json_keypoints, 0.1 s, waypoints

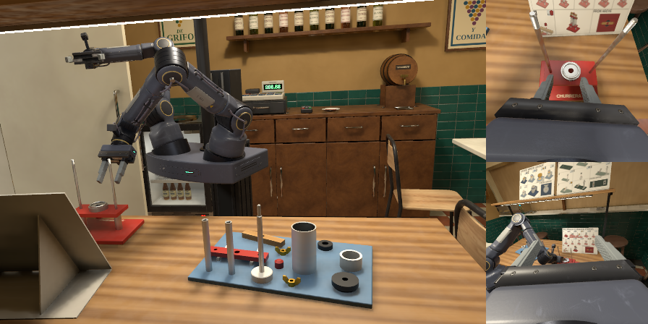R 272 -356 559, 70 71 -7, 71 -71 -3, 110. L 477 -14 165, 67 25 -70, 35 -94 0, 53. Base. Camera 1171 990 491, -80 -55 -25, -55 83 -5
{"right": {"points": [187.4, -441.2, 567.0, 225.6, -310.3, 560.7, 317.7, -402.0, 556.9]}, "left": {"points": [396.3, -44.2, 248.8, 489.7, -48.4, 165.2, 463.9, 19.9, 164.9]}, "base": [0.0, 0.0, 0.000]}

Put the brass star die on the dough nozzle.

{"right": {"points": [187.4, -440.8, 567.1, 225.7, -310.0, 560.7, 317.8, -401.6, 557.1]}, "left": {"points": [386.5, -32.6, 252.6, 479.8, -33.4, 168.5, 450.6, 35.0, 168.3]}}
